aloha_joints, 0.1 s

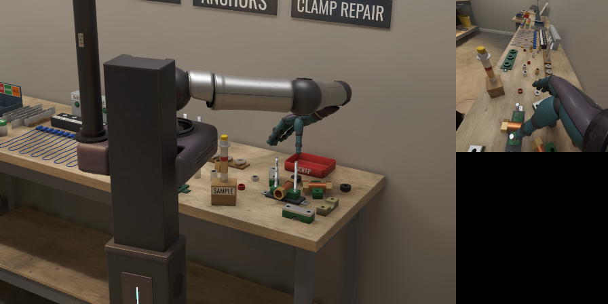R joints 59 96 78 54 -43 88 -65, 527 -179 162, -43 22 -87, 45 89 0, 96, tips 15 -13 123, 21 106 124, 4 106 125, -12 107 122, -27 101 104. Torso joints 843. Base. Camera -1503 -717 969, 88 31 -37, 34 -94 0
[1.037, 1.681, 1.354, 0.939, -0.754, 1.541, -1.137, 1.00, 0.015, -0.013, 0.123, 0.021, 0.106, 0.124, 0.004, 0.106, 0.125, -0.012, 0.107, 0.122, -0.027, 0.101, 0.104, 0.843, 0.000, 0.000, 0.000]

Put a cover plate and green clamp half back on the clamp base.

[1.091, 1.754, 1.340, 1.051, -0.769, 1.150, -0.821, 1.00, 0.015, -0.013, 0.123, 0.021, 0.106, 0.124, 0.004, 0.106, 0.126, -0.012, 0.107, 0.122, -0.028, 0.104, 0.102, 0.843, 0.000, 0.000, 0.000]
